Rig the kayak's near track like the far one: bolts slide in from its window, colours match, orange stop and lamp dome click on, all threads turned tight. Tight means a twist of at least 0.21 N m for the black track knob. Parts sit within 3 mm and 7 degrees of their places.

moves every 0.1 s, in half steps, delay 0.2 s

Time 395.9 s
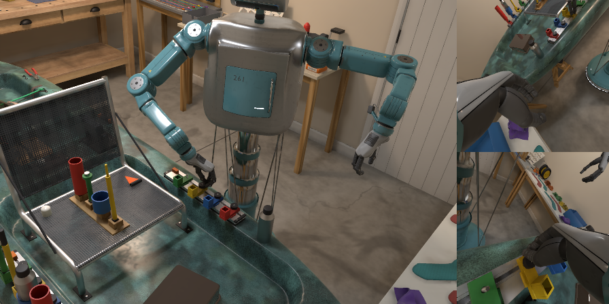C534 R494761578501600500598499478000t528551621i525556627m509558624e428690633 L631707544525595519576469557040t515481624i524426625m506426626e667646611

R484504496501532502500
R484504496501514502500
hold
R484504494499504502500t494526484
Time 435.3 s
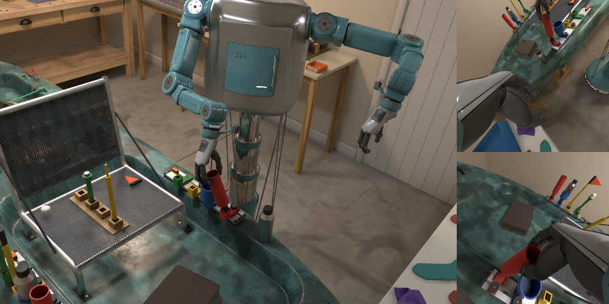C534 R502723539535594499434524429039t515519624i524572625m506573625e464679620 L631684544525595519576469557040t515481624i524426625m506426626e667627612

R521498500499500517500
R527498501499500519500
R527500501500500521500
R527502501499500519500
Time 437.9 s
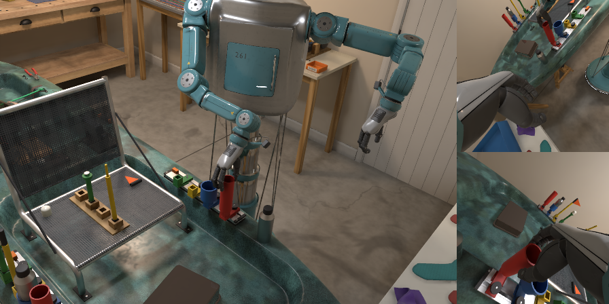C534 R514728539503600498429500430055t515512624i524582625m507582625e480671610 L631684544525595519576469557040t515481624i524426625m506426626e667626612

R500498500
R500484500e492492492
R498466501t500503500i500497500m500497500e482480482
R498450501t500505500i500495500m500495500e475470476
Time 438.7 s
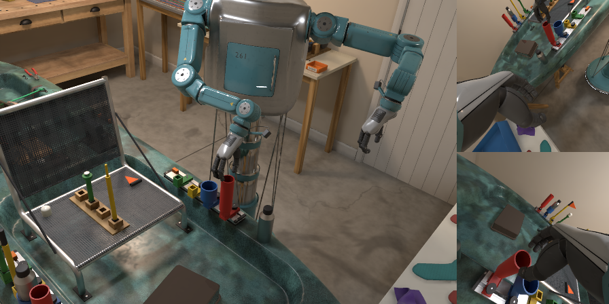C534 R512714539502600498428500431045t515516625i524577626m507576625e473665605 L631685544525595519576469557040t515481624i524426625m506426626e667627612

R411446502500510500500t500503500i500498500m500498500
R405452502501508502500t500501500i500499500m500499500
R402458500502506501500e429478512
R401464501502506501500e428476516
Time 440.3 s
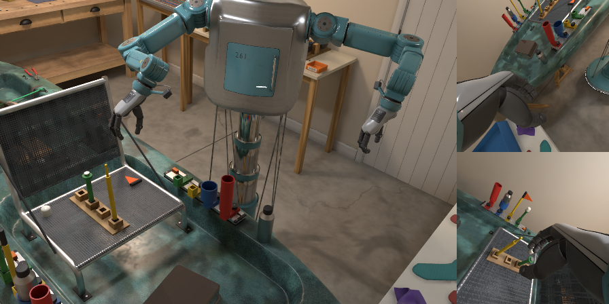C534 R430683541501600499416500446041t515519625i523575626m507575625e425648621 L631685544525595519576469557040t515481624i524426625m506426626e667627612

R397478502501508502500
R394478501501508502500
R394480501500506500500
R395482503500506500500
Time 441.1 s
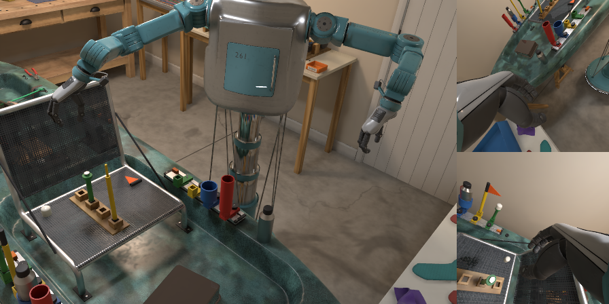C534 R385675542501600500410501456041t515519625i523575626m507575625e419639624 L631684544525595519576469557040t515481624i524426625m506426626e667627612

R459506501501508502500
R481506499
hold
hold
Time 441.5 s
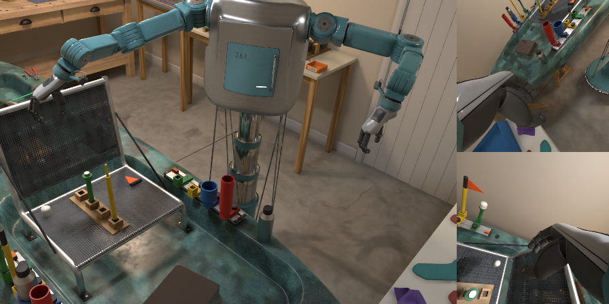C534 R372675542500600500408500461041t515519625i523575626m507575625e422634619 L631684544525595519576469557040t515481624i524426625m506426626e667627612

hold
R500500500
R499498498 L500502500
L500504500
Re498504501 L500508500e500512500
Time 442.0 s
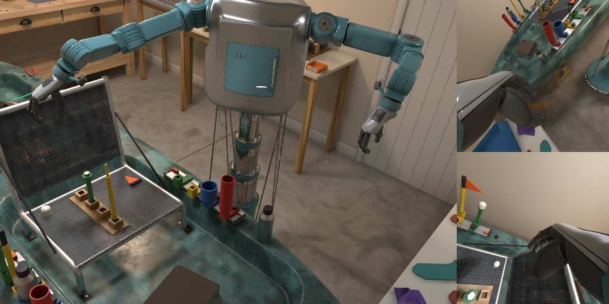C534 R372675542500600500408500461041t515519625i523575626m507575625e422634619 L631685544525595519576469557040t515481624i524426625m506426626e667627612

L500512500e500516500
Re496510501 L500516500e500520500
L500516500e500518500
Re498512499 L500522500e500522500
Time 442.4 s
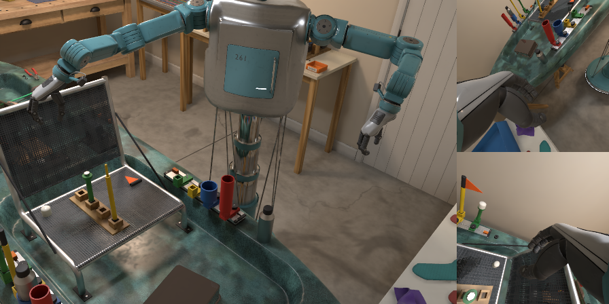C534 R372675542500600500408500461041t515519625i523575626m507575625e422636619 L631687544525595519576469557040t515481624i524426625m506426626e667629612

R501498502e498514499 L500524500e500524500
Re498518499 L500528500e500526500
Re497518497 L500530500e500528500
Re497518497 L500532500e500532500
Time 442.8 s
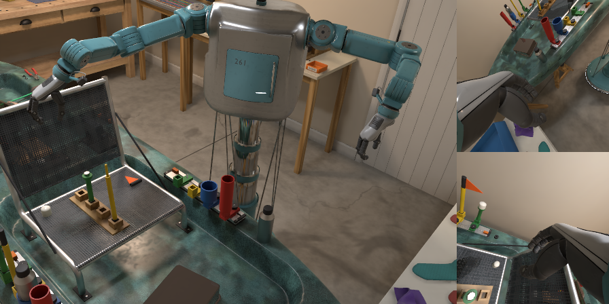C534 R372675542500600500408500461041t515519625i523575626m507575625e421639619 L631692544525595519576469557040t515481624i524426625m506426626e667635612

Re497518497 L500534500e500532500
Re498518494 L500538500e501532498
Re498520494 L500540500e499532498
R500498500e498518494 L500540500e500532500
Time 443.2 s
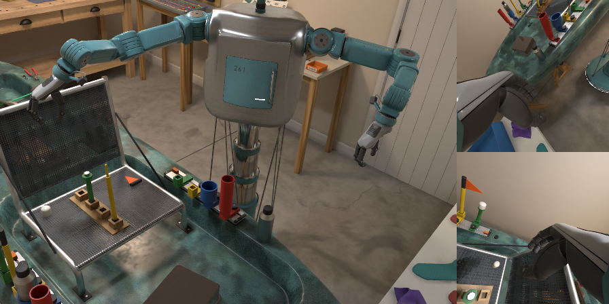C534 R372675542500600500408500461041t515519625i523575626m507575625e421642618 L631699544525595519576469557040t515481624i524426625m506426626e667640612

Re498518494 L500542500e499532498
Re498518494 L500542500e499532498
Re500520494 L500538500e501532498
Re500520492 L500538500e501532498
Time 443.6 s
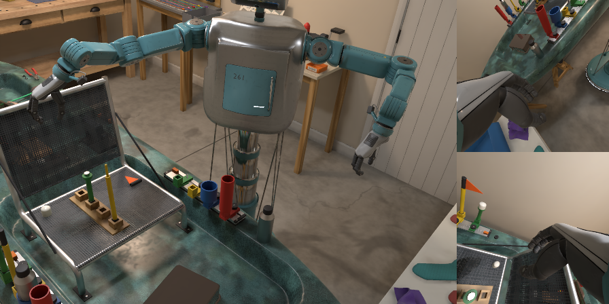C534 R372675542500600500408500461041t515519625i523575626m507575625e420646617 L631708544525595519576469557040t515481624i524426625m506426626e667647611

Re500520492 L500542500e501534498
Re502522491 L500544500e501536498
Re501522489 L500544500e501534498
Re503520489 L500544500e499534498
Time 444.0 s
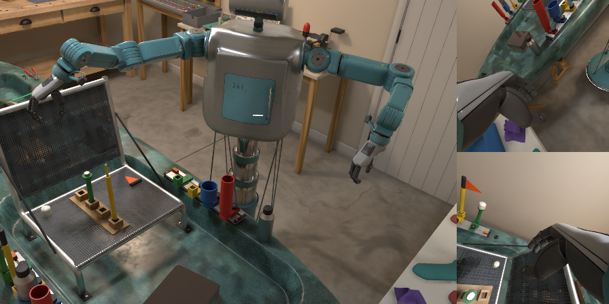C534 R372675542500600500408500461041t515519625i523575626m507575625e420650616 L630717544525595519576469557040t515481624i524426625m506426626e667654611

Re503520489 L500544500e499534498
Re503520489 L500546500e499532498
Re503518489 L499542498e499530496
Re503516489 L500540500e499526496
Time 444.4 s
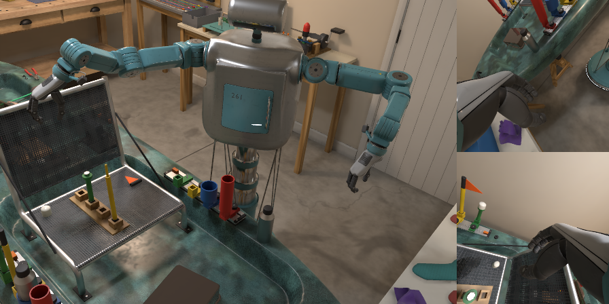C534 R372675542500600500408500461041t515519625i523575626m507575625e421656613 L630728544525595519576469557040t515481624i524426625m506426626e668663611

Re505516488 L501540502e499526498
Re505518488 L500540500e499526496
Re507516488 L501538498e499524496
R500500500e505514488 L500538500e499522496
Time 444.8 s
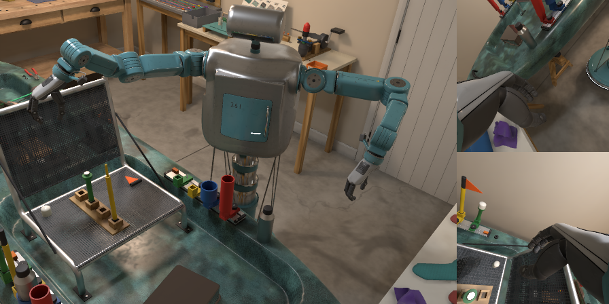C534 R372675542500600500408500461041t515519625i523575626m507575625e422660610 L631737544525595519576469557040t515481624i524426625m506426626e667669610

R500500500e506510490 L500534500e498518499
Re507512490 L501534502e497518497
Re509512489 L500530500e497518497
Re507508490 L500526500e498516499
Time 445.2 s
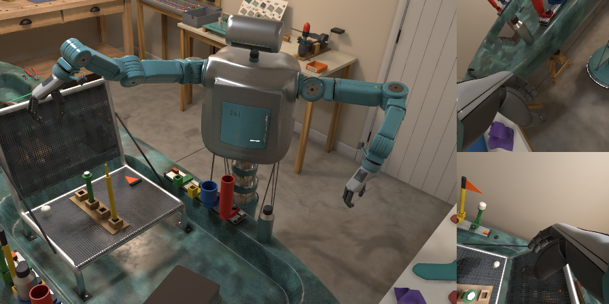C534 R372675542500600500408500461041t515519625i523575626m507575625e423662609 L631744544525595519576469557040t515481624i524426625m506426626e667672610

R500500500e506506492 L500522500e497514497
Re507506494 L500520500e497512497
Re505504495 L500520500e498510499
Re505502496 L500516500e498508499
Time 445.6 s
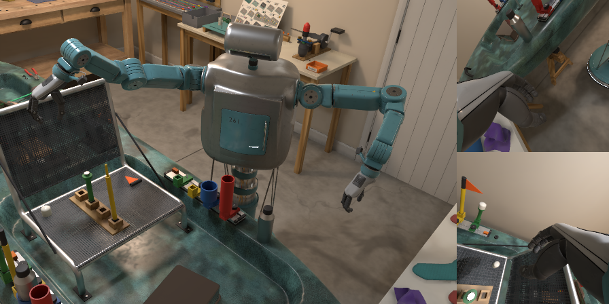C534 R372675542500600500408500461041t515519625i523575626m507575625e424663606 L631749544525595519576469557040t515481624i524426625m506426626e667675609

L501510502
R500504500 L501508502
R500502500e499504498 Le500504500
hold
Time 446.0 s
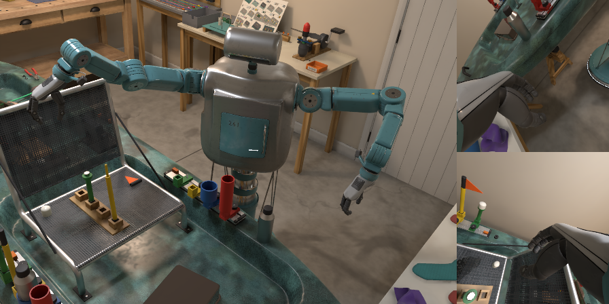C534 R372675542500600500408500461041t515519625i523575626m507575625e425664606 L631752544525595519576469557040t515481624i524426625m506426626e666677609

hold
hold
hold
hold
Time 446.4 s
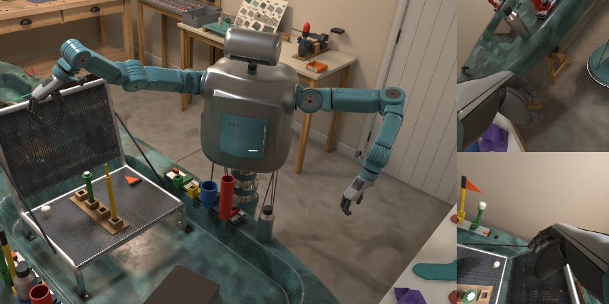C534 R372675542500600500408500461041t515519625i523575626m507575625e425664605 L631752544525595519576469557040t515481624i524426625m506426626e666677609

B500499503
B499495510
B497490521
B495484531
B494479541
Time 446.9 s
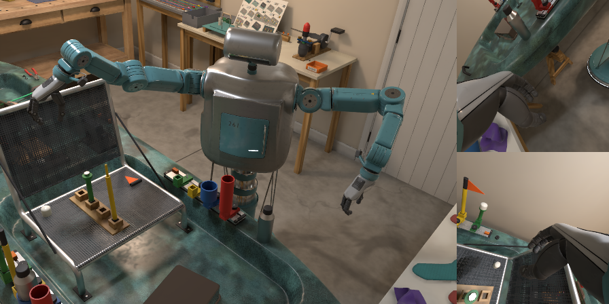C534 R373675540500600500408500460041t515519625i523575626m507575625e425664604 L632752546525595519575469558040t515481624i524426625m506426626e666677611

B493475549
B492472557
B492469563
B492465569
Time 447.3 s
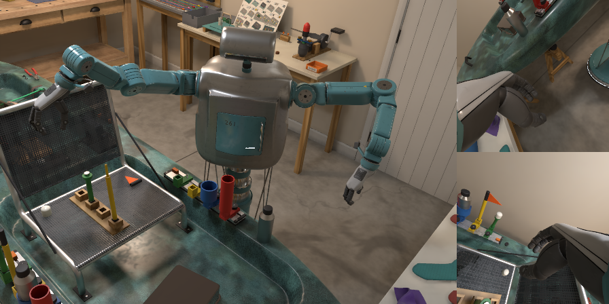C534 R382675522500600500415500447041t515519625i523575626m507575625e425664591 L637752565521595522566469569040t515481624i524426625m506426626e661677639

B491463573
B490462576
B490462577
L500500500 B491461577
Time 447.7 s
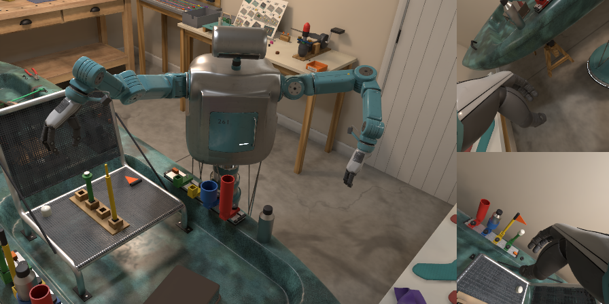C534 R401675498500600500429500430041t515519625i523575626m507575625e428664574 L640752595516595526549469581040t515481624i524426625m506426626e648677673

B491462575
B491464572
B492466568
B492469563
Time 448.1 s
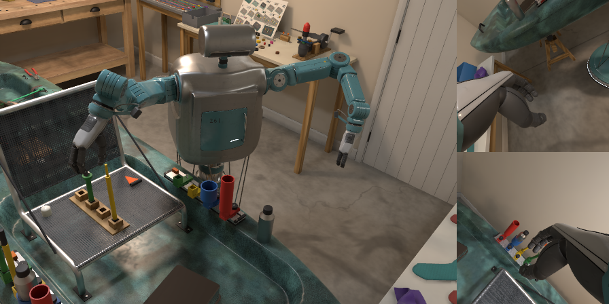C534 R426675477500600500447500415041t515519625i523575626m507575625e435664558 L636752628509595529529469591040t515481624i524426625m506426626e625677705

B493472556
B493476548
B494480540
B496485530
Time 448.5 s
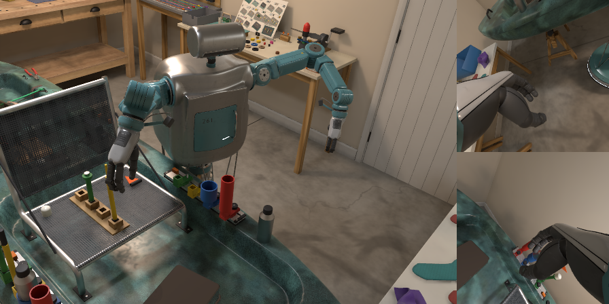C534 R448675466500600500462500407041t515519625i523575626m507575625e441664548 L629752651504595531513469594040t515481624i524426625m506426626e608677722

B497490520
B498495510
hold
hold
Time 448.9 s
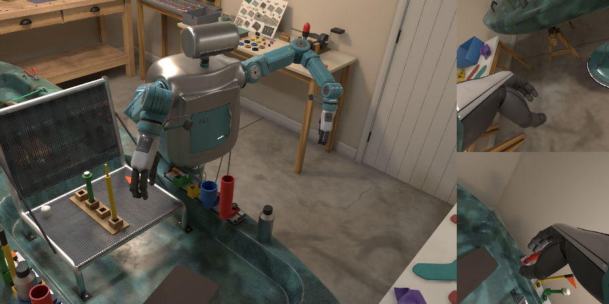C534 R461675461500600500472500404041t515519625i523575626m507575625e446664542 L622752663501595531503469595040t515481624i524426625m506426626e594677732

hold
hold
hold
E497499
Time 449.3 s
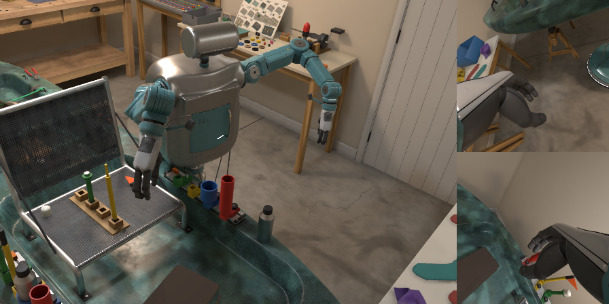C534 R461675461500600500472500404041t515519625i523575626m507575625e445664543 L622752663501595531503469595040t515481624i524426625m506426626e595677732

E480494
E449485
E416474
E389466
E378462
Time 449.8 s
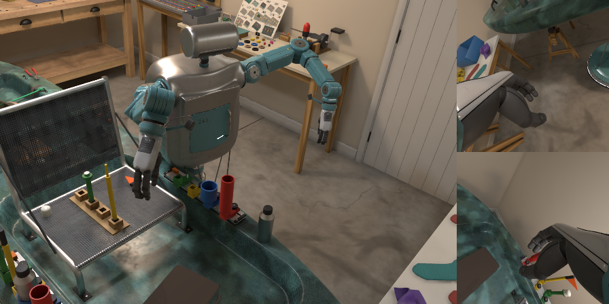C534 R461675461500600500472500404041t515519625i523575626m507575625e445664542 L622752663501595531503469595040t515481624i524426625m506426626e595677732

E384464
E407471
E441482
hold
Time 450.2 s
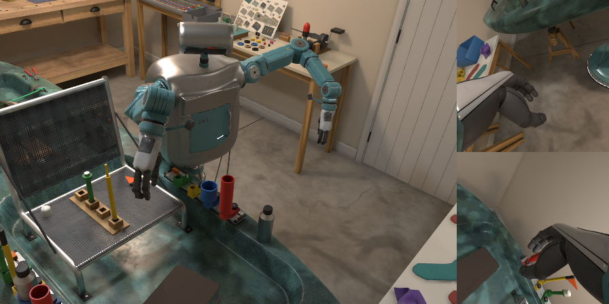C534 R461675461500600500472500404041t515519625i523575626m507575625e445664542 L622752663501595531503469595040t515481624i524426625m506426626e595677732

hold
hold
hold
hold
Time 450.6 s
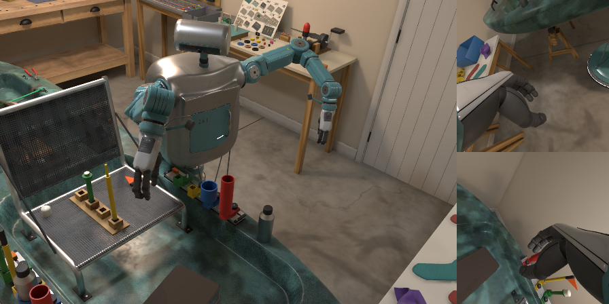C534 R461675461500600500472500404041t515519625i523575626m507575625e445664542 L622752663501595531503469595040t515481624i524426625m506426626e595677732

hold
R485504505500504500500
R467508508500508500500
R443514510500514500500
R423520513500518500500
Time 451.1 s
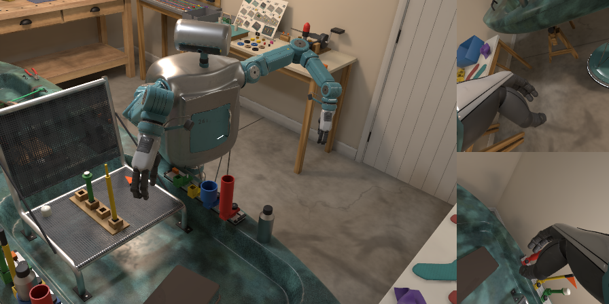C534 R459675462500600500470500405041t515519625i523575626m507575625e444665542 L622752663501595531503469595040t515481624i524426625m506426626e595677732

R410526518500522500500
R404532519500522500500
R402534519502522500500
R402536519502522500500
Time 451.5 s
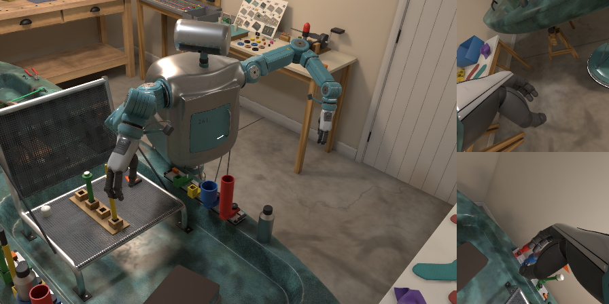C534 R442680465500600499457499410041t515519625i523575626m507575625e430674540 L622752663501595531503469595040t515481624i524426625m506426626e595677732

R406538520500522500500
R408540520500520500500
R407540516500520500500
R408542510500520500500
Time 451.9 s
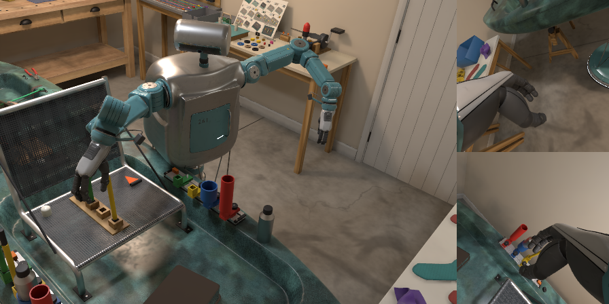C534 R422688469500600499443499418041t515519625i523575626m507575625e414682543 L622752663501595531503469595040t515481624i524426625m506426626e595677732

R410544507502518500500
R408546508502518500500
R407548512500520500500
R407550514500520500500
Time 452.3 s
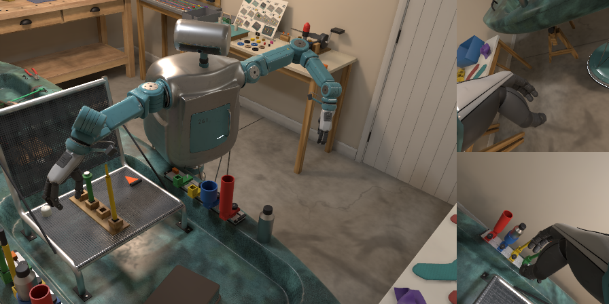C534 R399699472500600500431500428041t515519625i523575626m507575625e399688550 L622752663501595531503469595040t515481624i524426625m506426626e595677732

R412552517500520500500
R412554521500520500500
R415556527500520500500
R418558528500520500500
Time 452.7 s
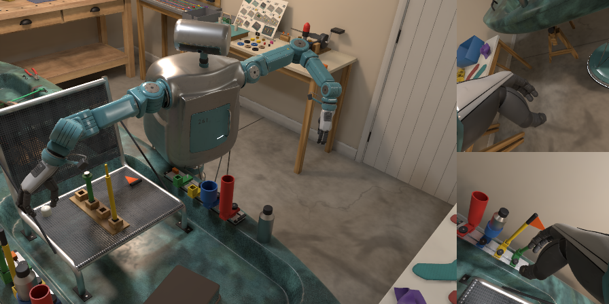C534 R380710475500600500421500439041t515519625i523575626m507575625e388688558 L622752663501595531503469595040t515481624i524426625m506426626e595677732

R420560532500520500500
R423562534500522500500e468484538
R427566537498522500500e473488533
R433570536500522500500
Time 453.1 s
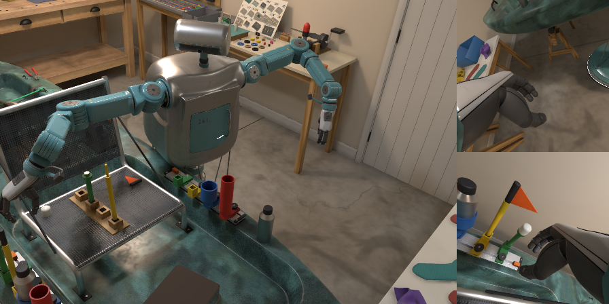C534 R362723482500600500412500452041t515519625i523575626m507575625e380684567 L622752663501595531503469595040t515481624i524426625m506426626e595677732

R437570533500522500500
R438572527500522500500
R439576523500520500500
R442582518500516500500
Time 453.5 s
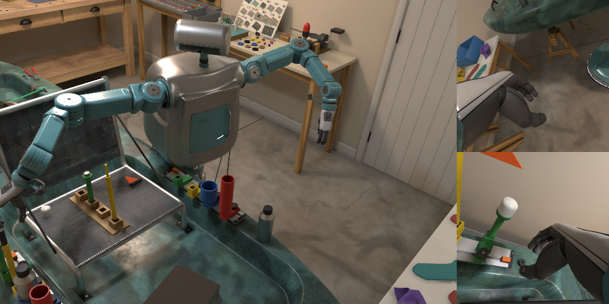C534 R350736488500600500406500466041t515519625i523575626m507575625e377683570 L622752663501595531503469595040t515481624i524426625m506426626e595677732

R449582513
R461578509
R473560507
R485540505
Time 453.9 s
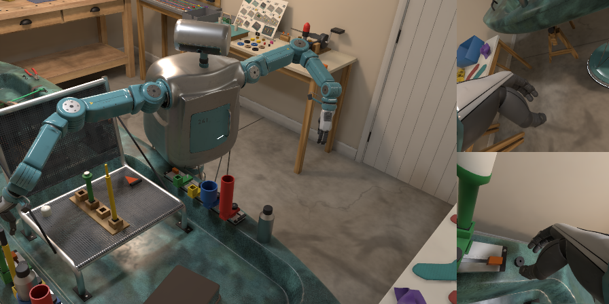C534 R337756492500600500403500474041t515519625i523575626m507575625e380688567 L622752663501595531503469595040t515481624i524426625m506426626e595677732

R494520503
R498506500
hold
hold
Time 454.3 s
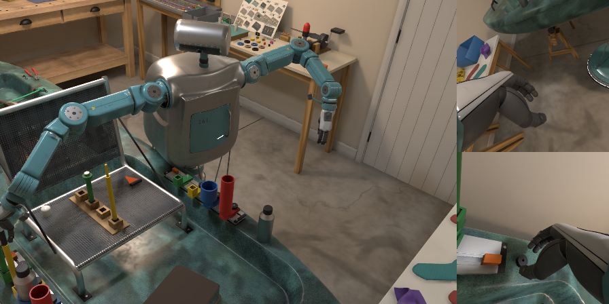C534 R335761493500600500403500474041t515519625i523575626m507575625e381690566 L622752663501595531503469595040t515481624i524426625m506426626e595677732

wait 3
R500510500
R498520502
R498526502
R498526500
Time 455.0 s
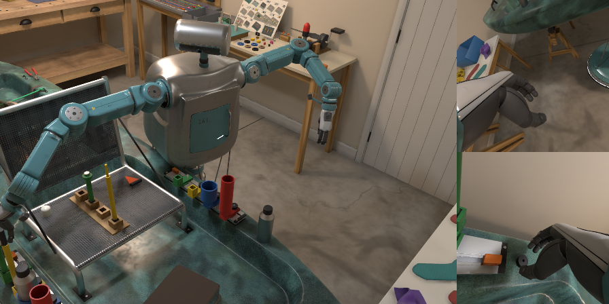C534 R335762493500600500403500474041t515519625i523575626m507575625e381690565 L622752663501595531503469595040t515481624i524426625m506426626e595677732

R500524500
R502520500
R500512502
hold
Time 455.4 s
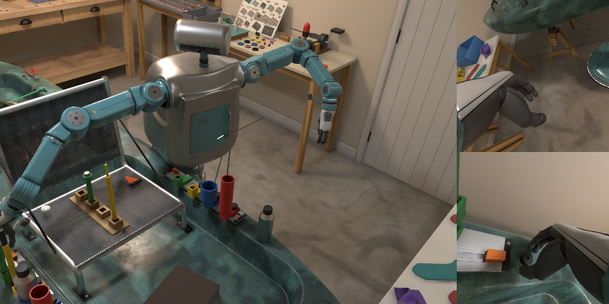C534 R335768493500600500403500474041t515519625i523575626m507575625e383693564 L622752663501595531503469595040t515481624i524426625m506426626e595677732

hold
Rt500503500i500497500m500497500
Rt500505500i500495500m500495500
Rt500505500i500495500
Rt500505500i500494500m500495500
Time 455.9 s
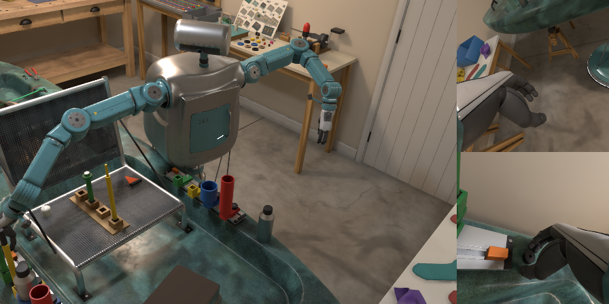C534 R335769493500600500403500474040t515519625i523574626m507574625e383693563 L622752663501595531503469595040t515481624i524426625m506426626e595677732

Rt500505500i500494500m500495500
Rt500505500i500494500m500495500
Rt500505500i500494500m500495500
Rt500500499i500499500m500495500
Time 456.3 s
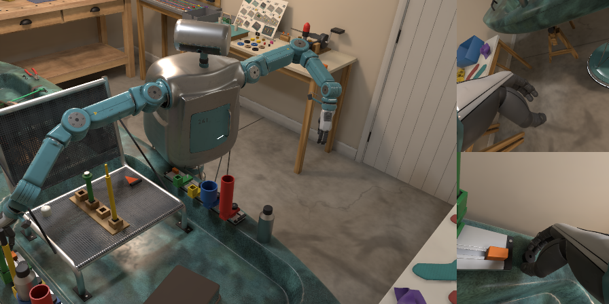C534 R335769493500600500403500474027t515525625i523567626m506568625e383693563 L622752663501595531503469595040t515481624i524426625m506426626e595677732

Rt500503499i500498499m500499500
Rt500508498i500497499m500499499
Rt501510498i500496499m500498499
hold
